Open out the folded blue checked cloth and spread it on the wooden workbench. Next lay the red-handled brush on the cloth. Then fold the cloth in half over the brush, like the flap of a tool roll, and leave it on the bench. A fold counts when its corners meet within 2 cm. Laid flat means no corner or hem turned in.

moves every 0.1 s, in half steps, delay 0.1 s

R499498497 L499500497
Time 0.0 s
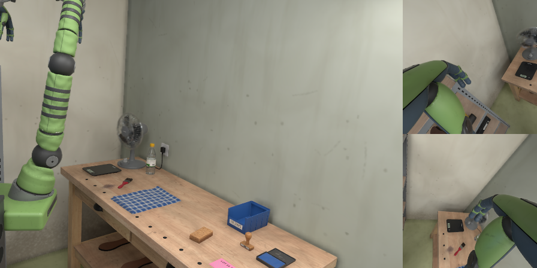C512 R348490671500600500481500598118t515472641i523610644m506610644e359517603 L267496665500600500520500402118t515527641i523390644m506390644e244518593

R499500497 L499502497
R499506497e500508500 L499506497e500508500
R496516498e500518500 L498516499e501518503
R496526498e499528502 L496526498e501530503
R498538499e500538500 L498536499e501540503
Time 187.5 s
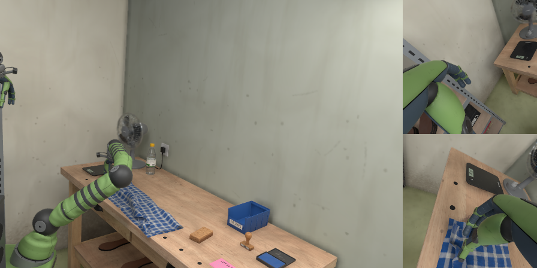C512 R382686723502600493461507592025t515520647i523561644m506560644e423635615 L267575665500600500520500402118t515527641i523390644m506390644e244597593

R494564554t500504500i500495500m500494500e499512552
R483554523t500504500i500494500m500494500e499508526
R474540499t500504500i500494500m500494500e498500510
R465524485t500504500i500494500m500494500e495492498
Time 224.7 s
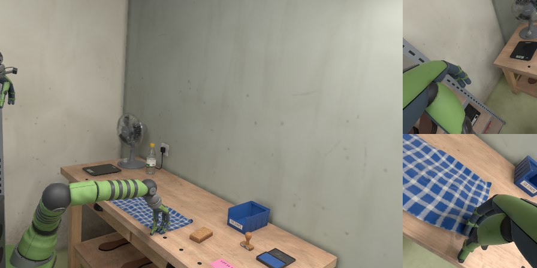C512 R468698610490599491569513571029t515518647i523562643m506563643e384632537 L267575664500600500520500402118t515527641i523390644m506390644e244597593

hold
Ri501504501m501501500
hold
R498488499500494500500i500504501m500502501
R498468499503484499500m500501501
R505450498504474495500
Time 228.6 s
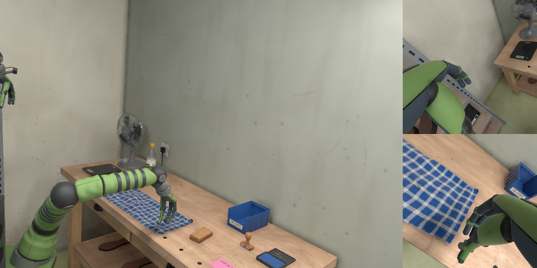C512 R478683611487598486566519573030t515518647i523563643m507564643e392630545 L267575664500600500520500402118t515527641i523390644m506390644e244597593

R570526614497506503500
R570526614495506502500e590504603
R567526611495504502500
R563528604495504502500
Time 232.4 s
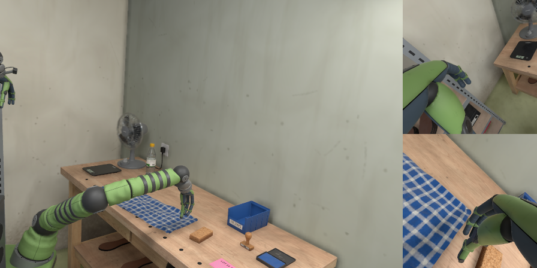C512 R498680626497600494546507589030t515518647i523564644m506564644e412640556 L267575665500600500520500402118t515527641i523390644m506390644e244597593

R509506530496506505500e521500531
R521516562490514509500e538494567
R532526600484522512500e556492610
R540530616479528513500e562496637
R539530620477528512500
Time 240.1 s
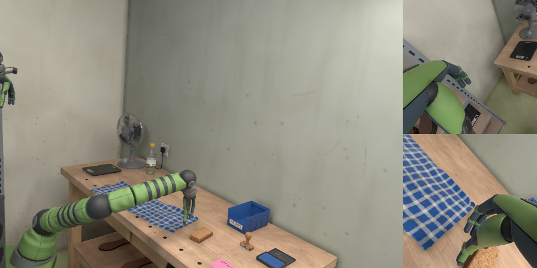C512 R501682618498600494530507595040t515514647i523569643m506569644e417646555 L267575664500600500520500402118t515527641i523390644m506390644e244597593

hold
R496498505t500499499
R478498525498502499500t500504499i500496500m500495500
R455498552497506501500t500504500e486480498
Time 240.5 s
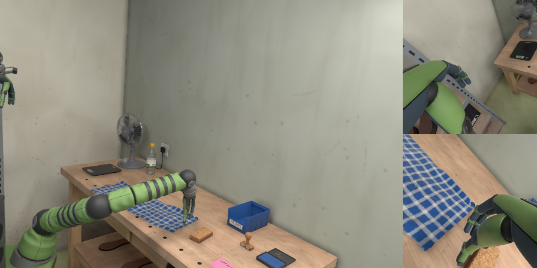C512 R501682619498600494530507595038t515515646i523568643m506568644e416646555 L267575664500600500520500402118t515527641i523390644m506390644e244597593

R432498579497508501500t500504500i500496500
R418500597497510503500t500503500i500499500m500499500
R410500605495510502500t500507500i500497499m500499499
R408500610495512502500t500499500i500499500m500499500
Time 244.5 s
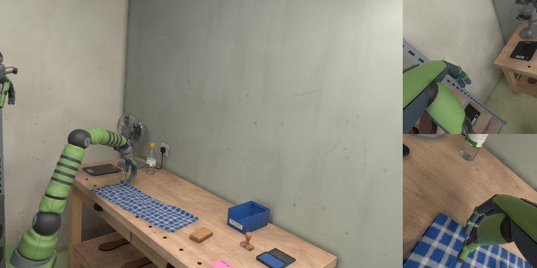C512 R403688738482596479563527572030t515518647i523563643m506563644e365605643 L267575665500600499520500402118t515527641i523390644m506390644e244597593

hold
R504508502
R507518505
R509528509
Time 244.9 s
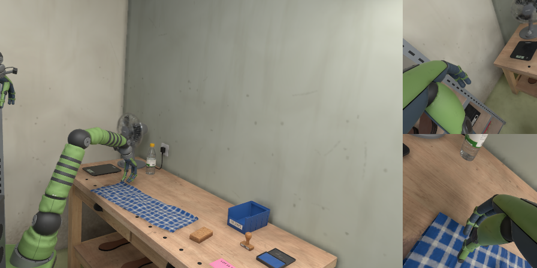C512 R404689738482596479563527572030t515518647i523563643m506563644e364606644 L267575665500600500520500402118t515527641i523390644m506390644e244597593

R509528509
R508524506
R508518506
R506514507
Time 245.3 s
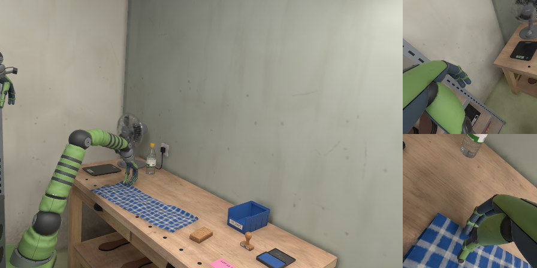C512 R406693740482596479563527572030t515518647i523563643m506563644e364607647 L267575665500600500520500402118t515527641i523390644m506390644e244597593

R506512507
R506512507
R508510508
R510506511
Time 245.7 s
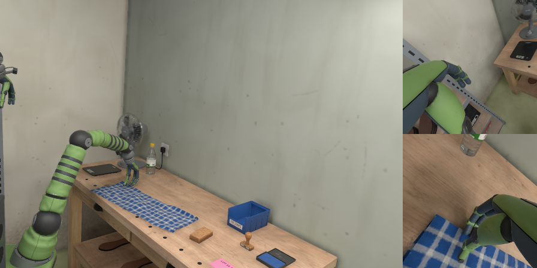C512 R407696741482596479563527572030t515518647i523563643m506563644e364608649 L267575665500600500520500402118t515527641i523390644m506390644e244597593

R515502515
R518500519
R519498521
R519498521
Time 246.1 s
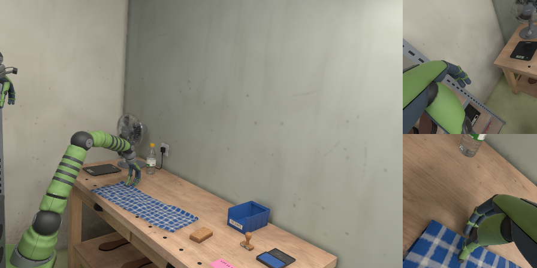C512 R410696744482596479563527572030t515518647i523563643m506563644e365611653 L267575665500600500520500402118t515527641i523390644m506390644e244597593

R517498521
R513498515
hold
hold
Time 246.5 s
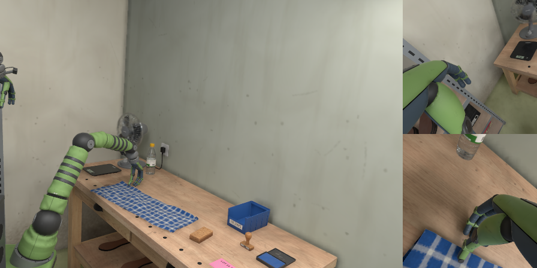C512 R412697747482596479563527572030t515518647i523563643m506563644e365613657 L267575665500600500520500402118t515527641i523390644m506390644e244597593

R499496497
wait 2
R495464496503502497500
R487434490506502496500
R456422472510500491500e501458424
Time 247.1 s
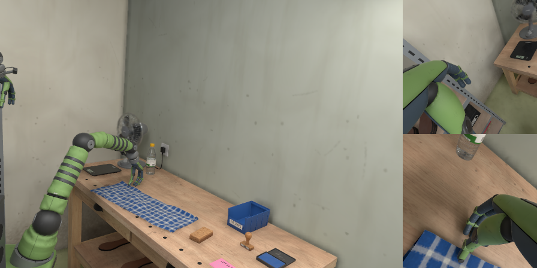C512 R412695747483596480564526572030t515518647i523563643m506563644e365611654 L267575665500600499520500402118t515527641i523390644m506390644e244597593

R423432453511500490500e514448388
R393452435511500490500
R380462430513500490500
R376470425513498490500
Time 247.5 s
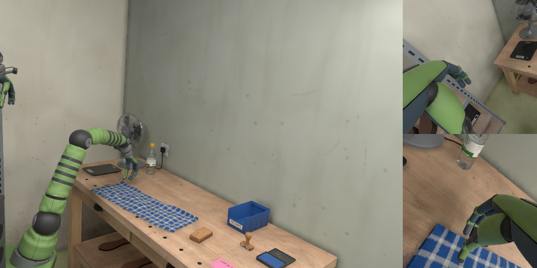C512 R400684740488598486565518573030t515518647i523563643m506563644e368603635 L267575665500600499520500402118t515527641i523390644m506390644e244597593

R377474426511498490500
R388476431511500490500
R403478442509500491500
R435484460507500494500
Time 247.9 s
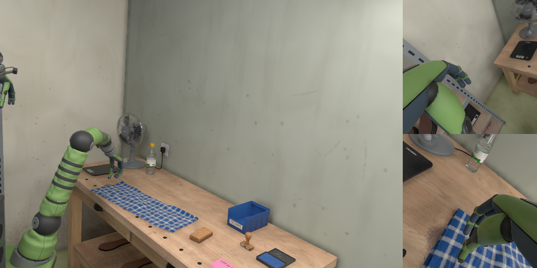C512 R381680729493600493566509575030t515518647i523563643m506563644e380603618 L267575665500600499520499402118t515527641i523390644m506390644e244597593

hold
hold
hold
hold
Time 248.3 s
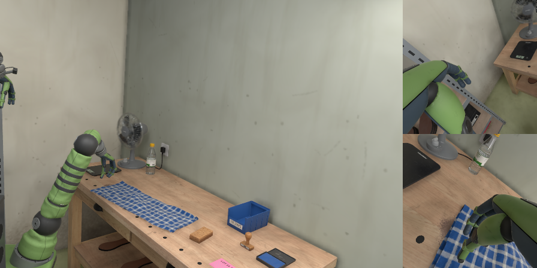C512 R375679726495600495566507575030t515518647i523563643m506563644e382603616 L267575665500600499520500402118t515527641i523390644m506390644e244597593

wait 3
R498498499
hold
hold
R523510508497500501500
R550520520494500504500
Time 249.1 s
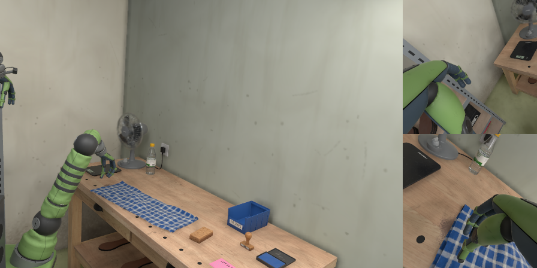C512 R375679726495600495566507575030t515518647i523563643m506563644e381603616 L267575665500600500520500402118t515527641i523390644m506390644e244597593

R580534531490500507500
R599540539489500510500
R606544542489500510500
R604544542489500510500
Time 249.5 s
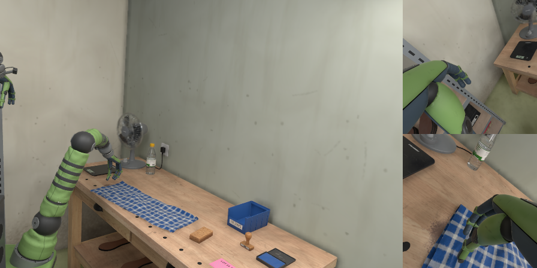C512 R387685731491599489565514575030t515518647i523563643m506563644e373602626 L267575665500600500520500402118t515527641i523390644m506390644e244597593

R584548533
R560550522496500505500
R531546509
R513536506
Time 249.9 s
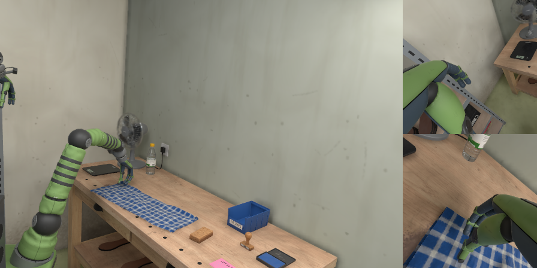C512 R401693736487598484564521574030t515518647i523563643m506563644e367604638 L267575665500600500520500402118t515527641i523390644m506390644e244597593

R509522509
R513510515
R519502521
R523500523
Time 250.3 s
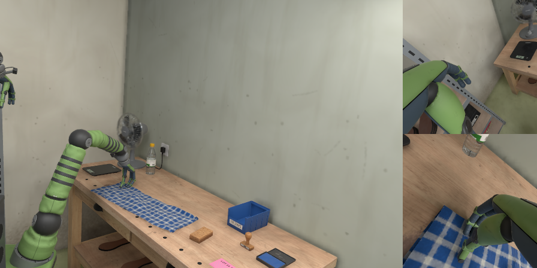C512 R403697738486598484564521574030t515518647i523563643m506563644e367605642 L267575665500600500520500402118t515527641i523390644m506390644e244597593

R522498525i500501501m500501500
R523498523
R515498515m500502500
Ri501502501m500501500
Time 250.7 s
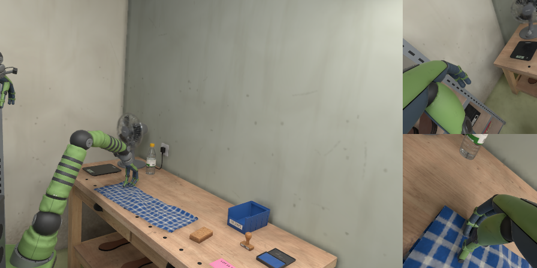C512 R407697742486598484564521574029t515518647i523562643m506563644e366608646 L267575665500600500520500402118t515527641i523390644m506390644e244597593

Ri501503501
hold
Ri501504501
hold
R499496497t500494500i500510501m500506500
R499490497t500489499i500518500m500511500
R499470497t500484498i500525499m500515500
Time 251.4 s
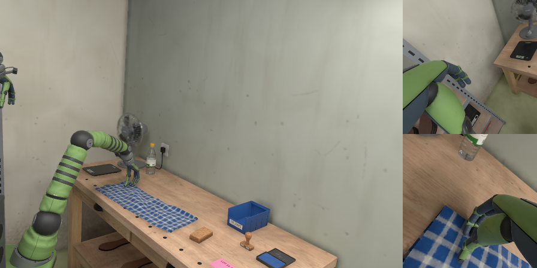C512 R407697743486598485564520574036t515515647i523566644m506567643e366608647 L267575665500600500520500402118t515527641i523390644m506390644e244597593

R499438497500498500500t500485498i500526499m500514500
R506412485503496499500i500514499
R517398462503492499500i500499500
R535414430503492497500i500492501
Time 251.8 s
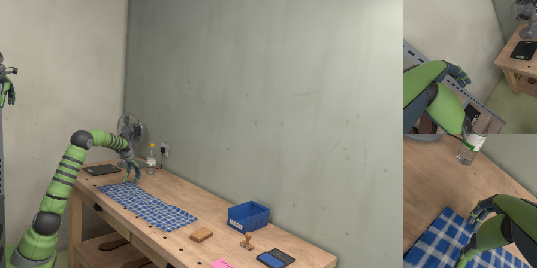C512 R408688742487598485563520575073t515499645i523592643m506583644e368606641 L267575665500600499520500402118t515527641i523390644m506390644e244597593

R550444402503492499500i500492501
R561472383503492499500
R565488373503492499500
R566492370503492499500
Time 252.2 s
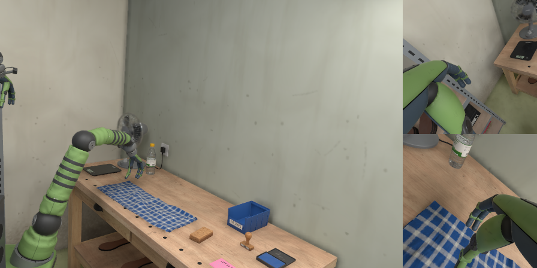C512 R416679727489598486560518578070t515498645i523584644m506583644e379603621 L267575665500600499520500402118t515527641i523390644m506390644e244597593

R566494370503492497500
R566494370501492498500
R566494372501492498500e563536366
R566492372501492498500
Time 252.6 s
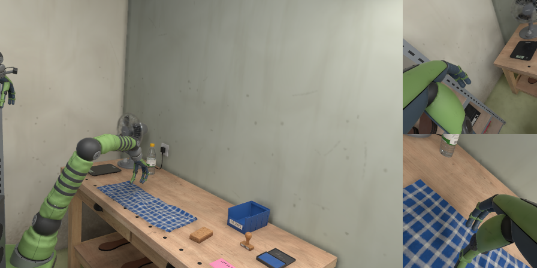C512 R428678706490599487557516581070t515498645i523583644m506583644e392607598 L267575665500600499520500402118t515527641i523390644m506390644e244597593

R566494372503492499500
R568494371503492497500
R566494372503492499500
R566492372503492499500e519552388
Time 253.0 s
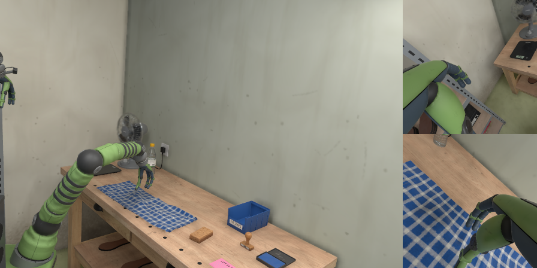C512 R439677685492599489553514584070t515498645i523583644m506583644e397615578 L267575665500600499520500402118t515527641i523390644m506390644e244597593

R567492372501492498500e516556394
R567494372501492498500e513558401
R567494372501492498500e506558407
R567494372503492499500e503558414
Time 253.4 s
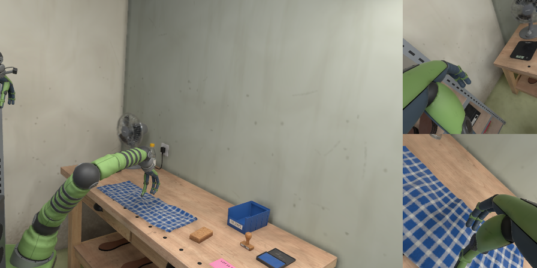C512 R450676664493599490549512586070t515498645i523583644m506583644e400624560 L267575665500600500520500402118t515527641i523390644m506390644e244597593

R566494372503492497500e501558419
R566494372503492497500e500558426
R566494372501492498500e499556434
R567494374501492498500e501556444
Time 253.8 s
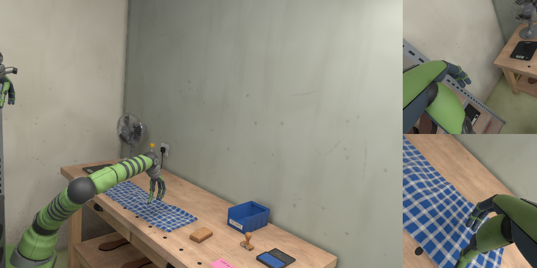C512 R461676643495600492545510589070t515498645i523583644m506583644e399634547 L267575665500600500520500402118t515527641i523390644m506390644e244597593

R567494374501492498500e502554451
R567494374503492499500e504552456
R566494372503492499500e505548463
R562494379501492498500e507544470
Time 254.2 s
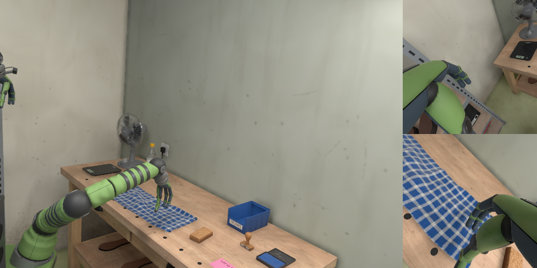C512 R473675622496600493541508591070t515498645i523583644m506583644e400642539 L267575664500600500520500402118t515527641i523390644m506390644e244597593

R557494390501494498500
R543494418501496498500
R524496450
hold
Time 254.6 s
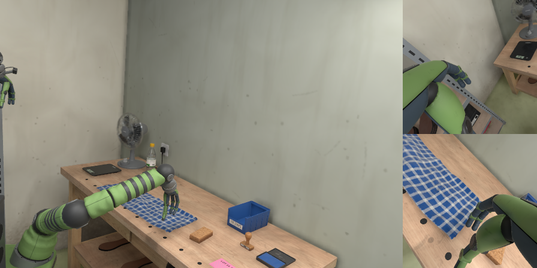C512 R482674605497600494538507592070t515498645i523583644m506583644e401648537 L267575664500600500520500402118t515527641i523390644m506390644e244597593

hold
hold
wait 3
R498498504
hold
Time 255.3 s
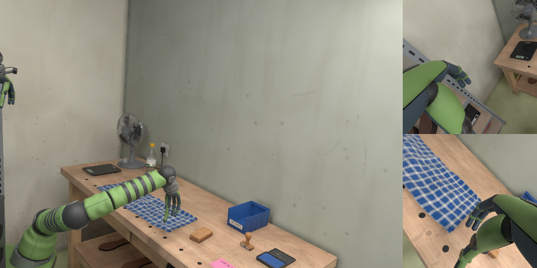C512 R482674604497600494538507592070t515498645i523583644m506583644e401648536 L267575664500600500520500402118t515527641i523390644m506390644e244597593

hold
hold
hold
R497496501
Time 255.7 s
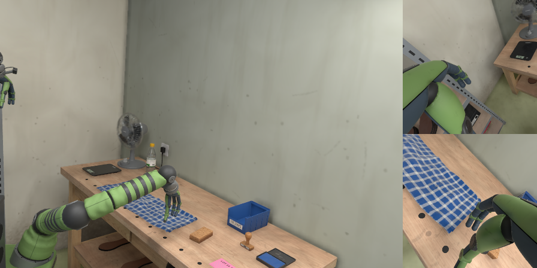C512 R482674604497600494538507592070t515498645i523583644m506583644e401648537 L267575664500600500520500402118t515527641i523390644m506390644e244597593

hold
hold
R497498501
hold
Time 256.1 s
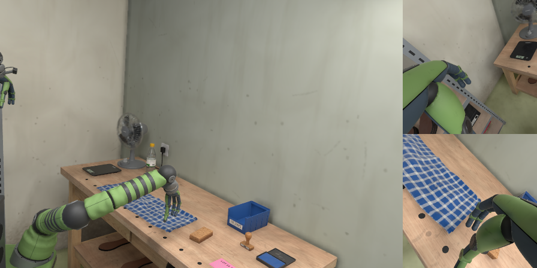C512 R482674604497600494538507592070t515498645i523583644m506583644e401647537 L267575664500600500520500402118t515527641i523390644m506390644e244597593

done
